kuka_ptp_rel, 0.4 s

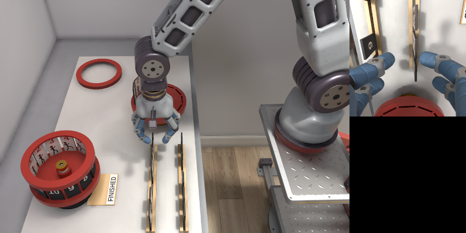R joints -5 20 125 0 36 6, 711 39 143, 0 0 -100, 100 -1 0, 29, tips 19 -23 146, 18 22 146, -18 41 147, -18 -41 146. Torso joints 411. Base. Camera 677 619 807, -2 -70 -72, -100 3 0

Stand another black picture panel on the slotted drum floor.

PTP_REL {A1 -0.12, A2 1.08, A3 0.51, A4 0.00, A5 -1.61, A6 0.11}
GRIP(29.5)
